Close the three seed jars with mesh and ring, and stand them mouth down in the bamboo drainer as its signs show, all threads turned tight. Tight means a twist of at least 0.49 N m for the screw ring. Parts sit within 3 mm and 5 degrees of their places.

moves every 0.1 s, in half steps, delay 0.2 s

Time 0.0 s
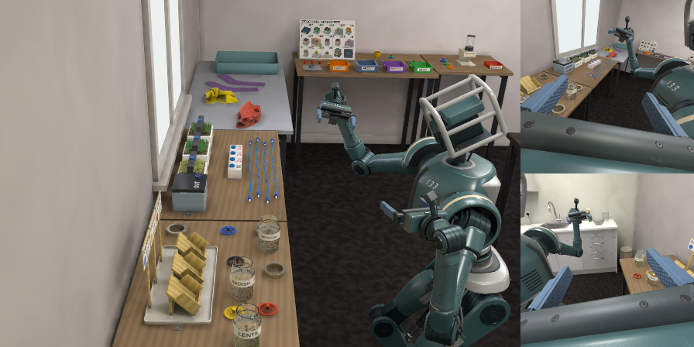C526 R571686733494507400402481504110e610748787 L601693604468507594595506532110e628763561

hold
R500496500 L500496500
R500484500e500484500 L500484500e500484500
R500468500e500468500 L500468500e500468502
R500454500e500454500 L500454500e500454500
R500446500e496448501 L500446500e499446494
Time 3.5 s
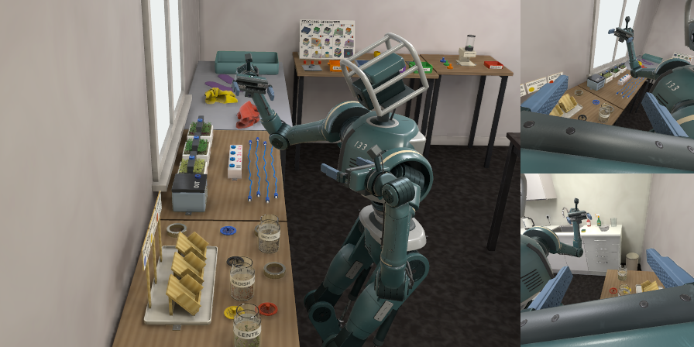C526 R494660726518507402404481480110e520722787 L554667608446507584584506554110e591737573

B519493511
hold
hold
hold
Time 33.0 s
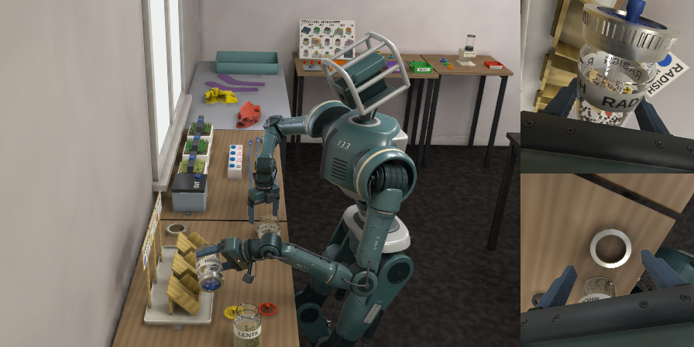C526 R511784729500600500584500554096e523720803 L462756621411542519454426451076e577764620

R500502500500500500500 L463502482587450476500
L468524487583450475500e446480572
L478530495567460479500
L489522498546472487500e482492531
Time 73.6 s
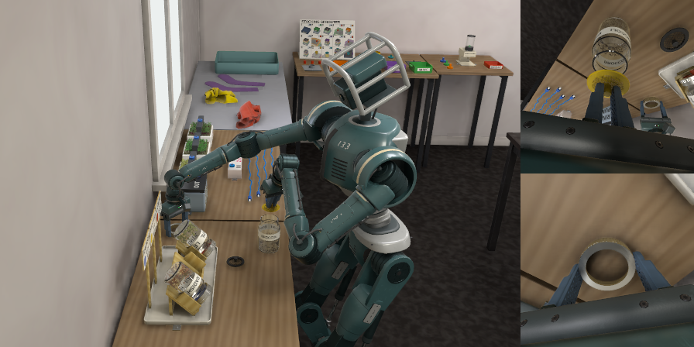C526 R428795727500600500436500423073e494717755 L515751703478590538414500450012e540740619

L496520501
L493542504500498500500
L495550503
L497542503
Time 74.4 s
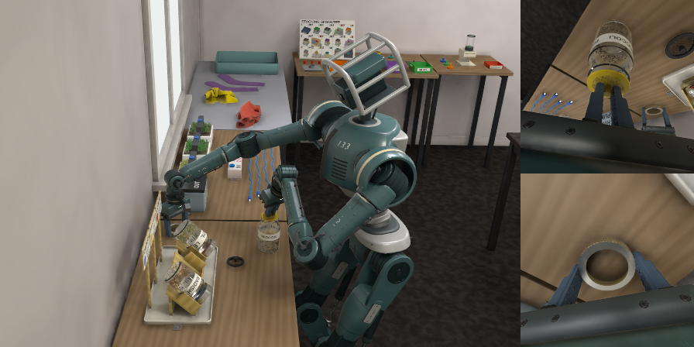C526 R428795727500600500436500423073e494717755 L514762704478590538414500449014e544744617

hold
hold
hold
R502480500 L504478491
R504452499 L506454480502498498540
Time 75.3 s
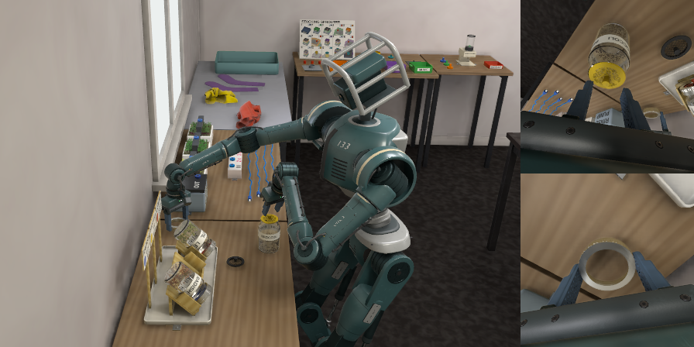C526 R430783727500600500437500422073e494710765 L514753699480589540417506444050e543742614

R557394489500452498500 L466508467531446440540
R569406486500440498500 L471526474531446436534
R586426483500434498500 L481542482526448433500
R598444480500432498500 L490548490521450432500
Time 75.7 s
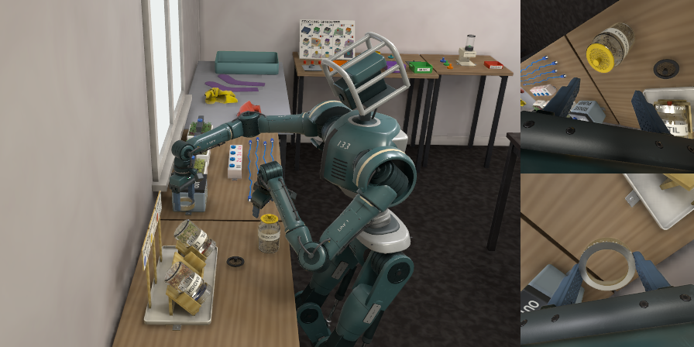C526 R440760725499600500461500408073e496701777 L507749691497583555452547426086e549747613

R606462480500430498500 L495552495517452429500
R610474479500430498500 L497552497514456427500
R614486478500430498500 L500554500511460424500
R616494476500430498500 L500552502507462423500
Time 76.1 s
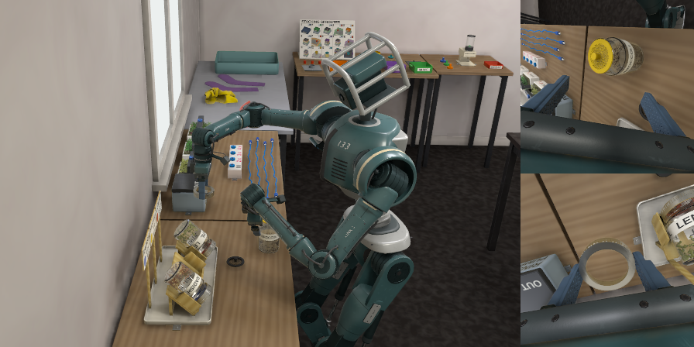C526 R461750721499600500508500400073e501698786 L505759689515571569510568427107e555753616

R616502478502430498500 L503552505502466420500
R618504477502430498500 L506552507500468418500
R618506477500430498500 L511552512498474416500
R616510476500430498500 L512546516496478419500
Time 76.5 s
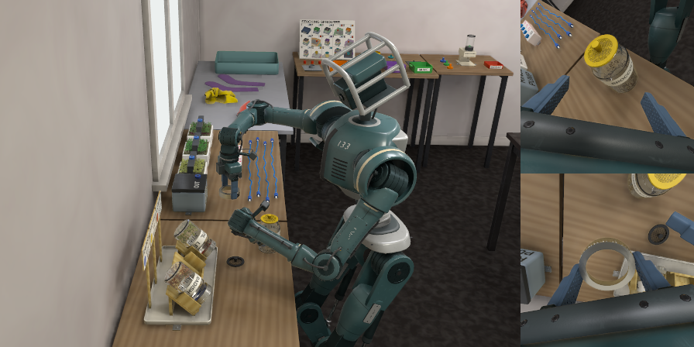C526 R485749716499600500555501416073e503698789 L505770689532554578563549440107e557756622

R614520476500430498500e487508480 L510536516493484434500
R606530478500434498500 L509524512494490454500
R578534484500446498500 L506512507497496476500
R549534491500462498500
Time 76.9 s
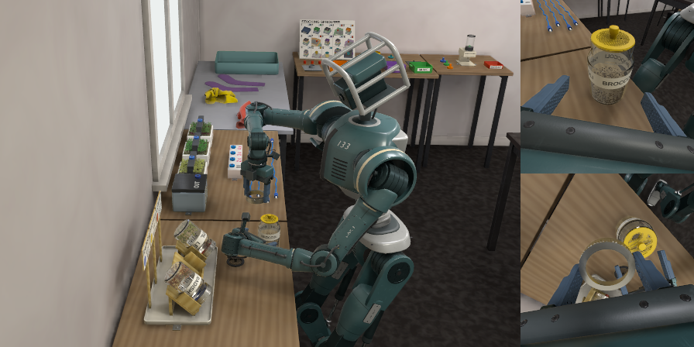C526 R508752712499600500588501453073e500700786 L507779692544536582587506450107e555756628

R521522495500480498500
R508510498
hold
hold
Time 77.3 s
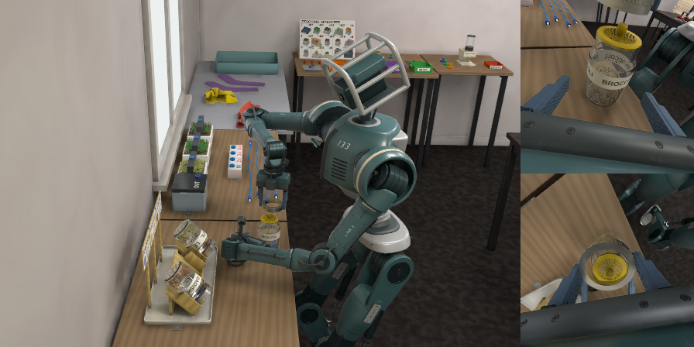C526 R517757710500600500597500475073e500704783 L508780693546534582587500451107e555756628

L510510516
L517520531
L523524540
L523522540
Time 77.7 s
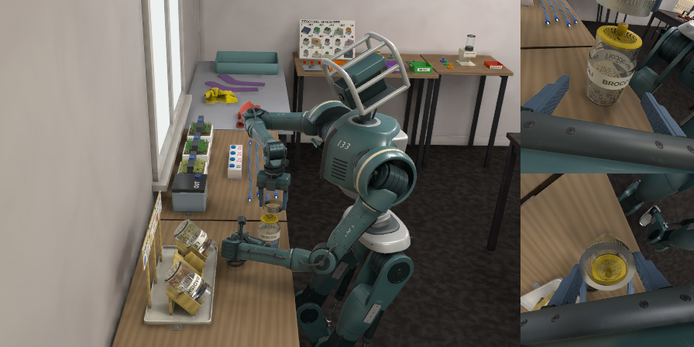C526 R517757710500600500597500475073e500704783 L509782695546534582587500451107e556757630

L523520538
L518518535500500500460
L514514527
L510510516
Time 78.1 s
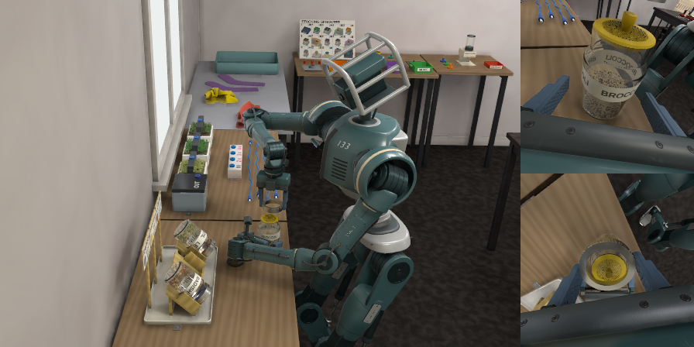C526 R517757710500600500597500475073e500704783 L514786703546534582587500451106e559759633

L504506507
hold
L500500500
hold
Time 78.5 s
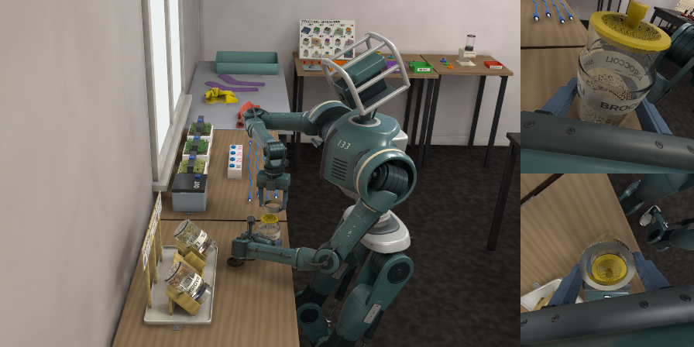C526 R517757710500600500597500475073e500704783 L515788706546534582587500451076e560759635

R500500498
R492502481 L500500500
R486508466
R486516466
R490524476
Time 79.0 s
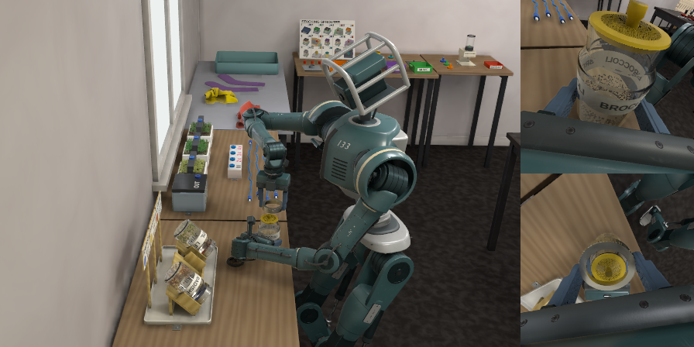C526 R516758708500600500597500475073e498704779 L516788706546534582587500451076e560759635

R495526487
R499526496
R500524500
R500522502500504502500
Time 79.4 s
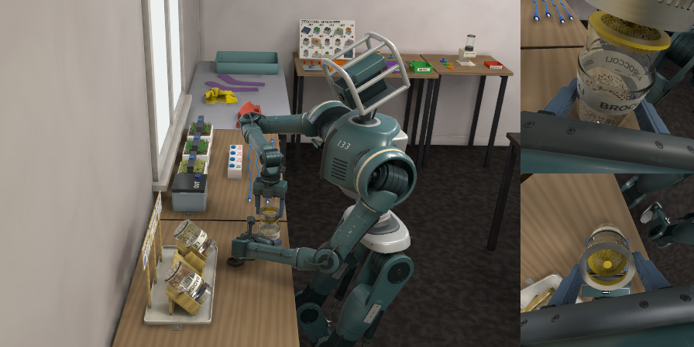C526 R514762703500600500597500475073e497707776 L516788706546534582587500451076e560759635

R500514500500524502500
R500504500500550500500
R500500500500580500500
R500498500500604500500
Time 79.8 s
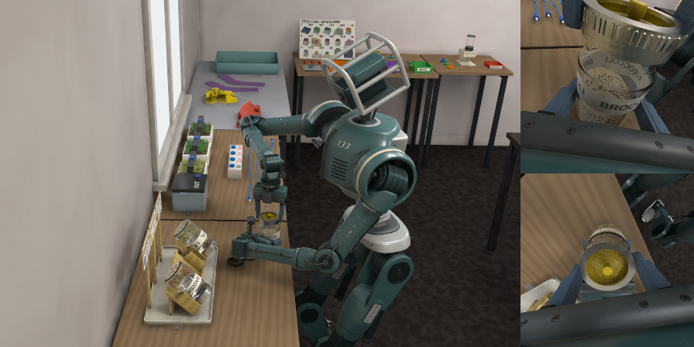C526 R514766703499600500593501464073e497710776 L516788706546534582587500451076e560759635

R500498500500614500500
R500500500500616500500
R500500500500616500500
R500500500500616502500
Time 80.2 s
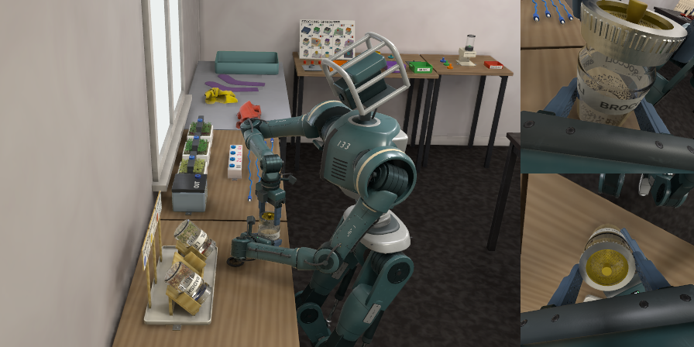C526 R514766703500600500546500411073e499713777 L515788706546534582587500451076e560759635

R500498500500616502500
R500498500500616502500
R500500500502616502500
R500500500502616500500
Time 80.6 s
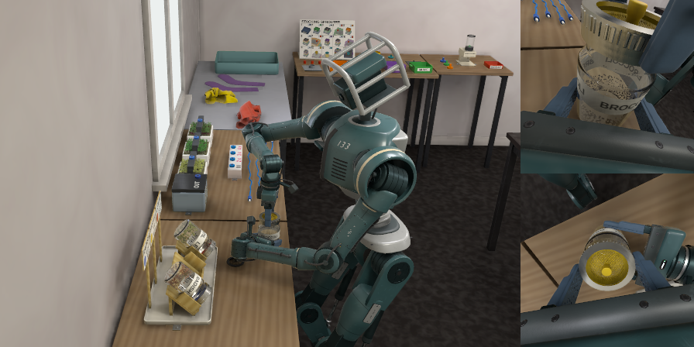C526 R514766703500600500465500406073e501718777 L515788706546534582587500451076e560759635

R500500500502616500500
R500500500502614502500e505516495
R500498500502616502500
R500498500502616502500
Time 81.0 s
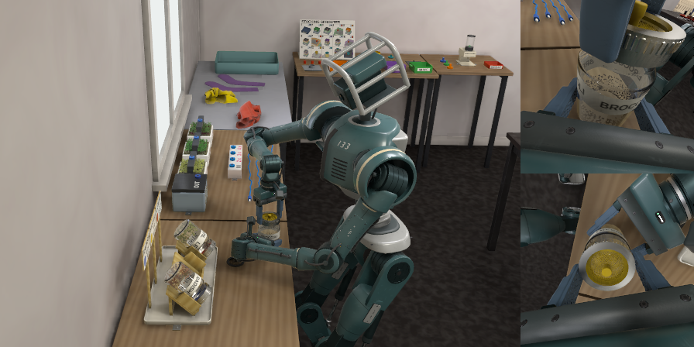C526 R514767703500600499407500462073e502722777 L516788706546533582587500451076e560759635

R500500500502616500500e502508500
R500500500502616500500e498500500
R500500500502616500500
R500498500502612502500e496498501
